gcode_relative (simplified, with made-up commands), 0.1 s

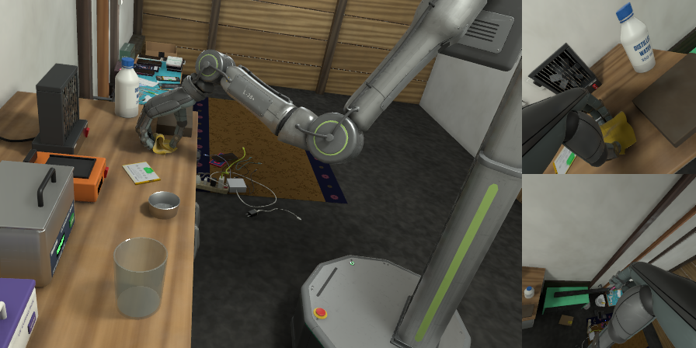R 673 -22 1725, 0 0 -100, 100 0 0, 114, tips 18 -13 147, 25 124 148, 5 125 149, -15 125 145, -33 123 122. L 650 453 822, 0 0 -100, -87 -50 0, 34, tips 18 -29 148, 25 -83 149, 5 -80 149, -15 -81 145, -32 -86 130. Camera -11 1275 1365, 36 -79 -50, -85 -49 17

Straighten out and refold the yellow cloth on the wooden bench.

T2 G91 G1 X0.0 Y0.0 Z0.0 A0.0 B0.0 C0.0 S26.9
T2 M100 (middle) 0.0 1.5 0.0
T2 M100 (ring) 0.0 1.5 0.0
T2 M100 (little) 0.0 1.1 0.0
